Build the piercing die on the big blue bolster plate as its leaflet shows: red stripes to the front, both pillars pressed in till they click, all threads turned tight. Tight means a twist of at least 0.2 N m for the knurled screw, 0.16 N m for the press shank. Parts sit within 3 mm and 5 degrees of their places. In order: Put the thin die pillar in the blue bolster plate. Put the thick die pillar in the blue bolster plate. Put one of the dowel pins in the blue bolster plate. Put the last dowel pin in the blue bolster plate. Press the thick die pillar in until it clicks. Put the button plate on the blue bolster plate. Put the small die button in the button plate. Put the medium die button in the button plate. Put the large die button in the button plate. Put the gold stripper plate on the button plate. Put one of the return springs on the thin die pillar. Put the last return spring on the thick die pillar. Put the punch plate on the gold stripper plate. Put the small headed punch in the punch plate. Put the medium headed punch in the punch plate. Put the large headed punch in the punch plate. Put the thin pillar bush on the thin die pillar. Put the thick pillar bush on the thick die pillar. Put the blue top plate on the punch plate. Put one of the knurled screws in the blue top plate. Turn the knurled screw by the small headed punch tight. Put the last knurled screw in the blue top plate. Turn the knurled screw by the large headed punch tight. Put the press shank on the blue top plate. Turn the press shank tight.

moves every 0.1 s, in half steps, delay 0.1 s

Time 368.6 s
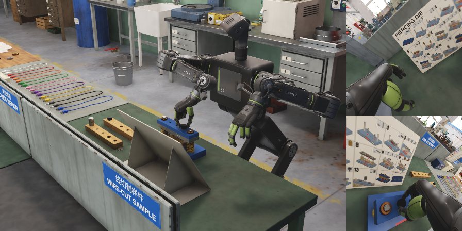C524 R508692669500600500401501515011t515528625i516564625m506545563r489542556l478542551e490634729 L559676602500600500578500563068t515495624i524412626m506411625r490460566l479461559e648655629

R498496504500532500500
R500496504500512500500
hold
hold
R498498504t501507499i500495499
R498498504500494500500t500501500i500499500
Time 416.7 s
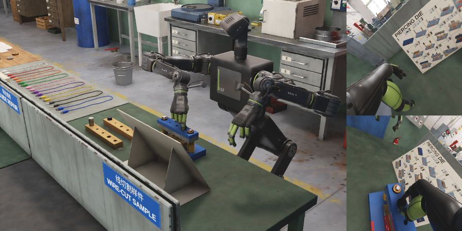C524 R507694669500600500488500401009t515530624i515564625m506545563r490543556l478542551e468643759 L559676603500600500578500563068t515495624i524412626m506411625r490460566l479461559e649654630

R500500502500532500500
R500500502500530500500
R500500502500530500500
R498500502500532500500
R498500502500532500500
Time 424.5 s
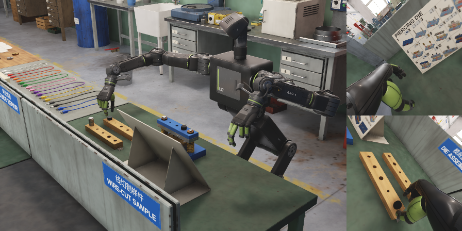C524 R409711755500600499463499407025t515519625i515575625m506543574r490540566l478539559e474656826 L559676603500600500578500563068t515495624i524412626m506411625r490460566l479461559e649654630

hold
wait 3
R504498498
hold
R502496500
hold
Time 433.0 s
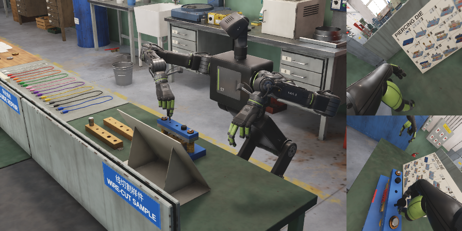C524 R491685689501600500531500405010t515530624i515565625m507545563r490543556l478542551e464639785 L559676603500600500578500563068t515495624i524412626m506411625r490460566l479461559e649654630

R502506504
R500506502
R500508502
R500508502
R500508504
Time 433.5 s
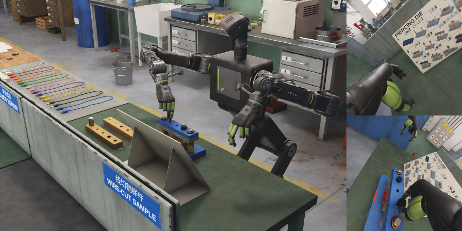C524 R491688689501600500531499405010t515530624i515565625m507545563r490543556l478542551e464641785 L559676603500600500578500563068t515495624i524412626m506411625r490460566l479461559e649654630

R500508504
R500508502
R500508502
R500508502
R500508504
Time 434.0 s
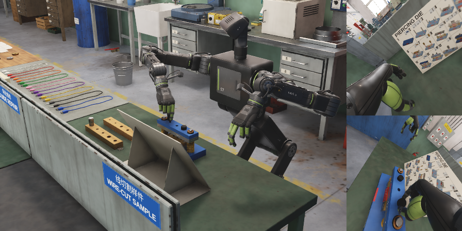C524 R491691689501600500531500405010t515530624i515565625m507545563r490543556l478542551e464642785 L559676603500600500578500563068t515495624i524412626m506411625r490460566l479461559e649654630

R500508504
hold
R500500502
hold
R500498504
hold
R500498502500512500500
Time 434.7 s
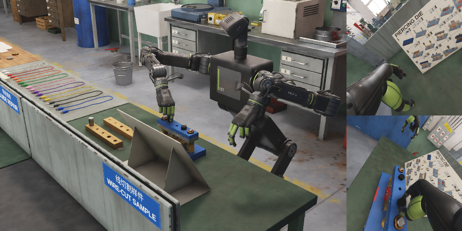C524 R491692689501600500531499405010t516530624i515566625m507545563r490543556l478542551e464643785 L559676603500600500578500563068t515495624i524412626m506411625r490460566l479461559e649654630

R500498502500532502500e506474503
R500498504500552502500
R500500504500566500500
R500500502500574500500t500511497i502488497e506478478
R500500502500582500500
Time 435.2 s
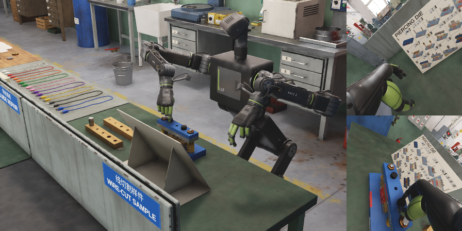C524 R492692689500600500482500402010t516530624i515566625m507545563r490543556l478542551e465636784 L559676603500600500578500563068t515495624i524412626m506411625r490460566l479461559e649654630

R500498502500588500500
R500498502500592502500
R500500500500596502500e524466414
R498498502500596500500
R498498502500596500500
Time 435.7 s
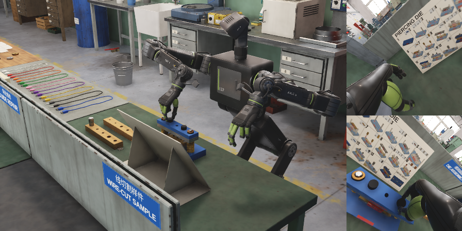C524 R492692689500600500418500443010t514529625i516564625m507545563r490543556l478542551e469629769 L559676603500600500578500563068t515495624i524412626m506411625r490460566l479461559e649654630

R498498502500594500500e538488415
R500498502500592500500e544482422
R500498502500580500500t503513497i501492498
R500498502500562500500e530488457
R500498502500534500500
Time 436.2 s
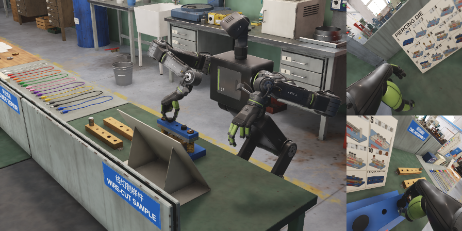C524 R492693689499600500403499525011t513528625i516564625m507545563r490543556l478542551e480625747 L559676602500600500578500563068t515495624i524412626m506411625r490460566l479461559e649654630

R500496502500512500500
Rt505513496
R498498502
R500498502500500500500
hold
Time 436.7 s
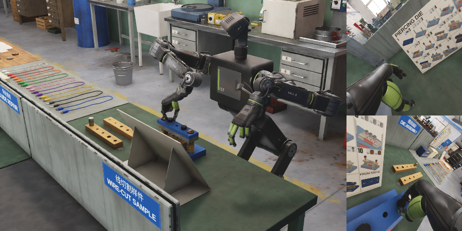C524 R492692689498600500405498530011t514528624i516564625m507545563r490543556l478542551e481625746 L559676603500600500578500563068t515495624i524412626m506411625r490460566l479461559e649654630

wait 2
R498498502t504512497
R496498502498494496500t502505499i500496499
R496500502498476496500t500499500i500501500
R496500502500454496500t500498500i500503500
R498500502500430496500t500497500i500505500
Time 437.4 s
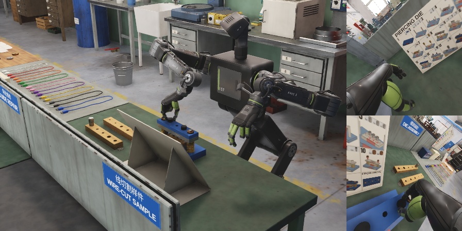C524 R491693688499600500402499518014t514526625i516564625m507545563r490543556l478542551e478624749 L559676603500600500578500563068t515495624i524412626m506411625r490460566l479461559e649654630

R500502502500410496500t500497500i500506500m500499504r500499502l500499501e465502569
R500502504500402498500m500499506r500498506l501498505
R502500504498400498500t501498500m500500506r500499504l500499504e461518591
R504500502498400496500i499501500m500500506r501497504l500499503
R504498502500400498500t500501500i499500500m499500505r500498504l500500502e472532586
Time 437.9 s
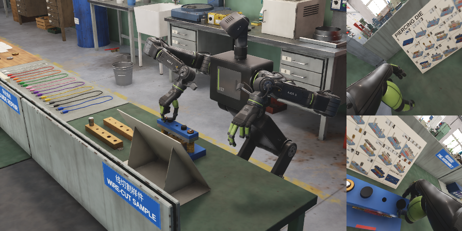C524 R491693688501600501421501438020t515522625i516571625m507544569r490542560l478540555e469628771 L559676603500600500578500563068t515495624i524412626m506411625r490460566l479461559e649654630

R502498502498404498500t500501500
R502498502498410498500m500500502r500500502l501500502e486522565
R502498504496414498500r500500502
R502494502496420498500m500500501l500500502
R500496502496422498500r500501501l500500502e493526511
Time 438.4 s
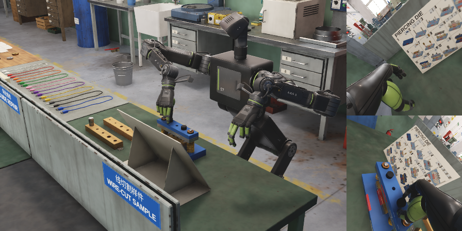C524 R491693689500600501494501400020t515522625i515571625m506543574r490539565l479540558e465636785 L559676603500600500578500563068t515495624i524412626m506411625r490460566l479461559e649654630

R500496502496424498500r500501501
R500496502498426498500
R500498502498422500500
R500498502498412500500e497538451
R500498502498404500500
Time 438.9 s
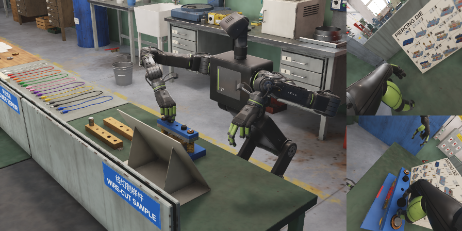C524 R491693689501600501563500422020t515522625i515571625m506543574r490540566l478540559e463646779 L559676603500600500578500563068t515495624i524412626m506411625r490460566l479461559e649654630

R500498502498402500500
R500498502498402500500e516516413
R500498502500402500500
R500498504500410502500
R500500504500428502500e526496432
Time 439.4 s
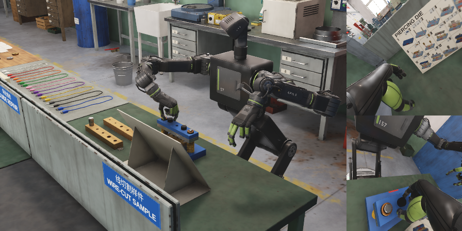C524 R491693688502600500600498502019t515523625i515571625m506543574r490540566l478540559e468651756 L559676603500600500578500563068t515495624i524412626m506411625r490460566l479461559e649654630

R500498504500452502500
R500496504500478502500
R500498502500494502500
hold
hold
